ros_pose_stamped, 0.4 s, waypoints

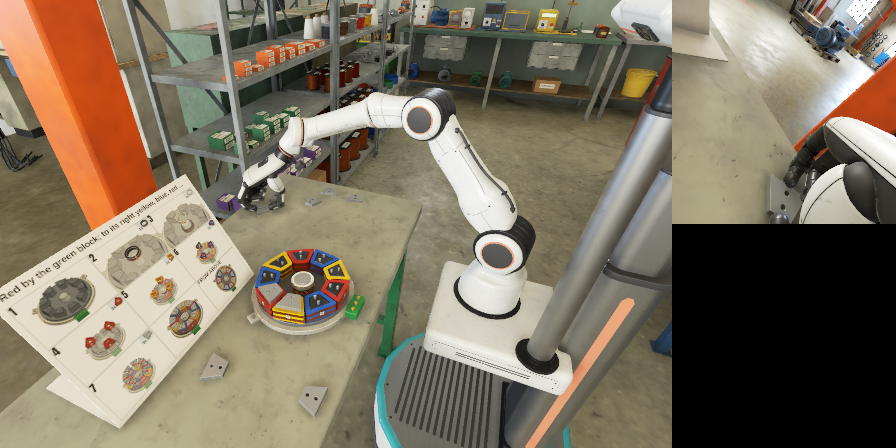R 782 -43 -2, 3 1 -100, 84 55 3, 18, tips 24 38 154, 25 93 156, 9 61 100, -14 57 90, -30 56 81. Base. Camera 166 790 660, 32 -75 -58, -92 -39 0
pose: {position: {x: 0.7821, y: -0.0427, z: -0.0022}, orientation: {x: 0.476, y: 0.879, z: 0.011, w: 0.010}}
gripper: {position: 0.0178}
thumb: {thumb_x: 0.0238, thumb_y: 0.0379, thumb_z: 0.1544}
index: {index_x: 0.0249, index_y: 0.0929, index_z: 0.1559}
middle: {middle_x: 0.0090, middle_y: 0.0611, middle_z: 0.1004}
ring: {ring_x: -0.0139, ring_y: 0.0570, ring_z: 0.0896}
little: {little_x: -0.0299, little_y: 0.0560, little_z: 0.0806}
base: {forward: 0.0000, left: 0.0000, turn_left: 0.000}

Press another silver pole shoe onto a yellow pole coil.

pose: {position: {x: 0.7696, y: -0.0173, z: 0.0375}, orientation: {x: 0.519, y: 0.855, z: 0.011, w: 0.009}}
gripper: {position: 0.0028}
thumb: {thumb_x: 0.0260, thumb_y: 0.0599, thumb_z: 0.1458}
index: {index_x: 0.0284, index_y: 0.0719, index_z: 0.1462}
middle: {middle_x: 0.0090, middle_y: 0.0614, middle_z: 0.0930}
ring: {ring_x: -0.0138, ring_y: 0.0581, ring_z: 0.0829}
little: {little_x: -0.0299, little_y: 0.0578, little_z: 0.0751}
base: {forward: -0.0001, left: 0.0000, turn_left: 0.001}
